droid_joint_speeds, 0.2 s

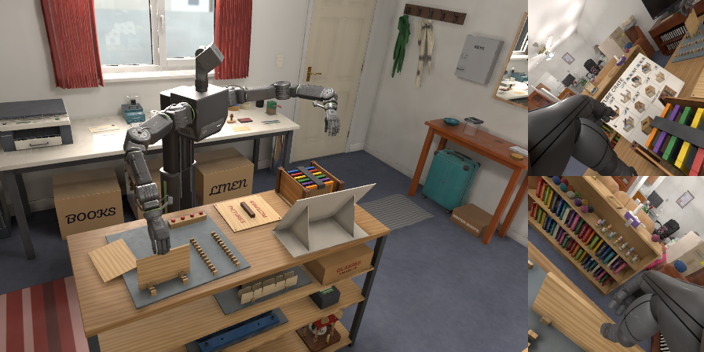R joints 98 83 -118 53 108 -38 -8, 456 -715 168, 0 0 -100, 90 -44 0, 19, tips 13 24 104, 18 55 105, 3 56 106, -10 56 102, -23 57 92. L joints 102 47 -95 58 131 -63 -51, 653 271 358, 12 -17 -98, -56 80 -21, 81, tips 13 10 103, 18 -89 104, 3 -90 105, -11 -90 102, -24 -88 86. Torso joints 827. Base. Camera 1233 -1490 1079, -41 78 -48, 86 50 9

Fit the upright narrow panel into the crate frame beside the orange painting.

[-0.20, -0.06, -0.01, -0.06, 0.21, 0.16, -0.10, 0.76, 0.000, 0.000, 0.000, 0.000, 0.000, 0.000, 0.000, 0.000, 0.000, 0.000, 0.000, 0.000, 0.000, 0.000, 0.000, 0.00, 0.00, 0.00, 0.00, 0.00, 0.00, 0.00, 0.00, 0.000, 0.000, 0.000, 0.000, 0.000, 0.000, 0.000, 0.000, 0.000, 0.000, 0.000, 0.000, 0.000, 0.000, 0.000, 0.000, 0.000, 0.000, 0.00]
